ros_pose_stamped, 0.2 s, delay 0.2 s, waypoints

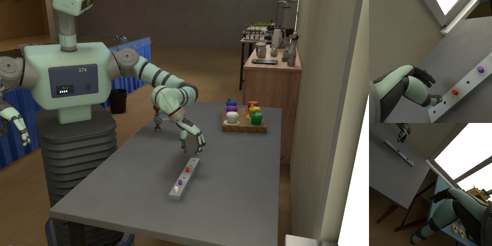R 511 -238 214, 0 0 -100, 82 57 0, 81, tips 13 -10 103, 18 89 104, 3 90 105. L 581 289 92, -1 0 -100, -66 -75 0, 29, tips 13 -19 105, 20 -60 106, 5 -60 105. Base. Camera 1475 -204 575, -83 43 -35, 46 89 0
right_pose: {position: {x: 0.5108, y: -0.2376, z: 0.2139}, orientation: {x: 0.466, y: 0.885, z: 0.001, w: 0.001}}
right_gripper: {position: 0.0806}
right_thumb: {thumb_x: 0.0127, thumb_y: -0.0104, thumb_z: 0.1033}
right_index: {index_x: 0.0178, index_y: 0.0891, index_z: 0.1043}
right_middle: {middle_x: 0.0034, middle_y: 0.0897, middle_z: 0.1053}
left_pose: {position: {x: 0.5807, y: 0.2885, z: 0.0922}, orientation: {x: -0.935, y: 0.355, z: 0.004, w: 0.000}}
left_gripper: {position: 0.0288}
left_thumb: {thumb_x: 0.0133, thumb_y: -0.0187, thumb_z: 0.1050}
left_index: {index_x: 0.0201, index_y: -0.0598, index_z: 0.1056}
left_middle: {middle_x: 0.0048, middle_y: -0.0604, middle_z: 0.1054}
base: {forward: 0.0000, left: 0.0000, turn_left: 0.000}

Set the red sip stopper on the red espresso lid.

right_pose: {position: {x: 0.5106, y: -0.2368, z: 0.2146}, orientation: {x: 0.464, y: 0.886, z: 0.001, w: 0.004}}
right_thumb: {thumb_x: 0.0126, thumb_y: -0.0103, thumb_z: 0.1033}
right_index: {index_x: 0.0178, index_y: 0.0890, index_z: 0.1043}
right_middle: {middle_x: 0.0034, middle_y: 0.0896, middle_z: 0.1053}
left_pose: {position: {x: 0.5892, y: 0.2697, z: 0.0659}, orientation: {x: -0.935, y: 0.354, z: 0.002, w: 0.000}}
left_gripper: {position: 0.0282}
left_thumb: {thumb_x: 0.0131, thumb_y: -0.0184, thumb_z: 0.1050}
left_index: {index_x: 0.0201, index_y: -0.0599, index_z: 0.1056}
left_middle: {middle_x: 0.0048, middle_y: -0.0603, middle_z: 0.1053}
